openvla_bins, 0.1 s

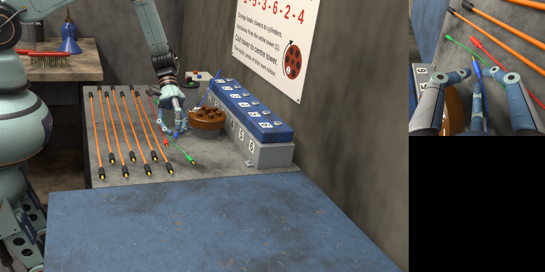R -90 -21 1289, 19 92 -34, -27 38 88, 23, tips 0 -20 146, 17 10 147, -16 10 146. Base. Camera 552, 8 -90 -42

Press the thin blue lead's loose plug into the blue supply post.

129 129 127 124 135 131 58 128 128 128 128 128 128 128 128 128 128 128 128
